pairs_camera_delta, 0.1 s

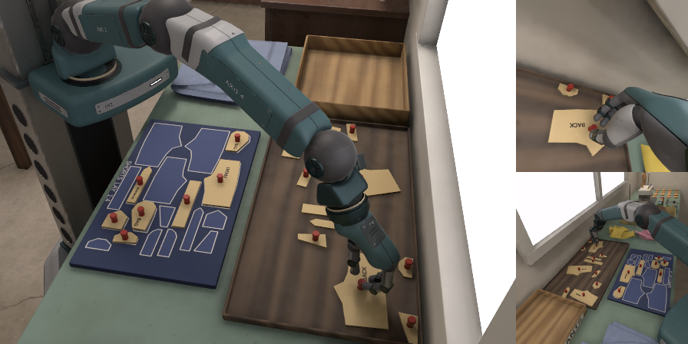R 176 172 841, -10 67 74, 72 56 -41, 15, tips 15 32 124, 24 62 126, 6 62 125. Base. Camera 738, 0 -74 -67

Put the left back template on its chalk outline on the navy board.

position x=+0 y=+10 z=+10 rotation rx=+0.0 ry=+0.1 rz=-0.1 grip=+1 thumb thumb_x=+0 thumb_y=+0 thumb_z=+0 index index_x=+0 index_y=+0 index_z=+0 middle middle_x=+0 middle_y=+0 middle_z=+0 | base forward=+0 left=+0 turn_left=+0.0
